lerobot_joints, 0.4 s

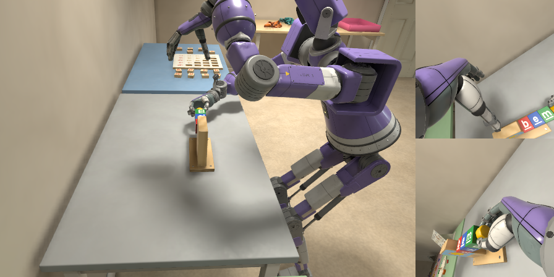R joints 47 55 -37 103 136 -23 18, 509 -116 111, -1 100 1, 95 1 -30, 23, tips 15 29 124, 24 65 125, 6 67 124, -10 41 61. L joints 123 15 -51 93 54 -115 58, 555 22 382, 0 0 -100, -100 0 0, 96, tips 15 12 123, 21 -106 124, 4 -106 125, -13 -107 122. Torso joints 360. Base. Camera 566 954 655, -7 -84 -53, -100 6 4
{"right_j1.pos": 47.1, "right_j2.pos": 55.2, "right_j3.pos": -37.2, "right_j4.pos": 102.5, "right_j5.pos": 135.6, "right_j6.pos": -23.4, "right_j7.pos": 18.4, "right_grip.pos": 24, "right_thumb_x.pos": 14.8, "right_thumb_y.pos": 28.7, "right_thumb_z.pos": 123.5, "right_index_x.pos": 24.1, "right_index_y.pos": 65.4, "right_index_z.pos": 125.4, "right_middle_x.pos": 6.0, "right_middle_y.pos": 67.4, "right_middle_z.pos": 124.3, "right_ring_x.pos": -9.8, "right_ring_y.pos": 40.5, "right_ring_z.pos": 61.4, "left_j1.pos": 123.5, "left_j2.pos": 15.1, "left_j3.pos": -51.3, "left_j4.pos": 92.8, "left_j5.pos": 54.0, "left_j6.pos": -115.1, "left_j7.pos": 57.6, "left_grip.pos": 100, "left_thumb_x.pos": 15.0, "left_thumb_y.pos": 12.0, "left_thumb_z.pos": 123.1, "left_index_x.pos": 21.1, "left_index_y.pos": -105.7, "left_index_z.pos": 124.2, "left_middle_x.pos": 4.0, "left_middle_y.pos": -106.2, "left_middle_z.pos": 125.3, "left_ring_x.pos": -12.5, "left_ring_y.pos": -106.9, "left_ring_z.pos": 121.5, "t1.pos": 360.3, "forward.pos": 0.0, "left.pos": 0.0, "turn_left.pos": 0.0}

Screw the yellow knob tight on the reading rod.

{"right_j1.pos": 82.5, "right_j2.pos": 64.8, "right_j3.pos": -72.9, "right_j4.pos": 103.3, "right_j5.pos": 124.4, "right_j6.pos": -31.6, "right_j7.pos": 75.7, "right_grip.pos": 8, "right_thumb_x.pos": 18.0, "right_thumb_y.pos": 51.8, "right_thumb_z.pos": 115.6, "right_index_x.pos": 22.1, "right_index_y.pos": 52.3, "right_index_z.pos": 121.3, "right_middle_x.pos": 5.7, "right_middle_y.pos": 57.3, "right_middle_z.pos": 121.2, "right_ring_x.pos": -9.8, "right_ring_y.pos": 41.5, "right_ring_z.pos": 57.0, "left_j1.pos": 123.5, "left_j2.pos": 15.0, "left_j3.pos": -51.2, "left_j4.pos": 92.9, "left_j5.pos": 54.0, "left_j6.pos": -115.1, "left_j7.pos": 57.6, "left_grip.pos": 100, "left_thumb_x.pos": 15.0, "left_thumb_y.pos": 12.0, "left_thumb_z.pos": 123.1, "left_index_x.pos": 21.1, "left_index_y.pos": -105.7, "left_index_z.pos": 124.2, "left_middle_x.pos": 4.0, "left_middle_y.pos": -106.2, "left_middle_z.pos": 125.3, "left_ring_x.pos": -12.5, "left_ring_y.pos": -106.9, "left_ring_z.pos": 121.5, "t1.pos": 360.2, "forward.pos": 0.0, "left.pos": 0.0, "turn_left.pos": 0.0}
